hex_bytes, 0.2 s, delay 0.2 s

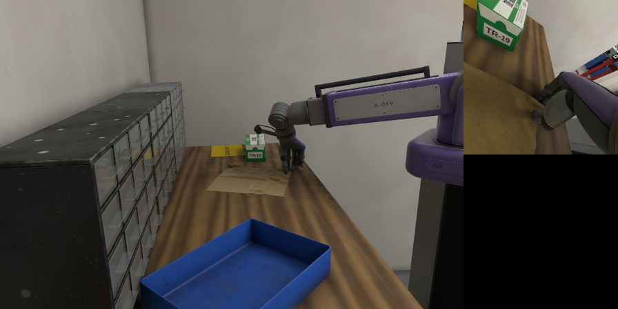R 185 407 1213, -1 100 -6, 49 5 87, 23, tips 15 28 122, 21 66 123, 4 67 123, -12 67 120, -28 71 108. Camera 423, -1 28 96, 100 3 0

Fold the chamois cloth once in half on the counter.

7FD80B7FD8457F7800E1C80081A8008007F38008007F38008007F38008007E6800
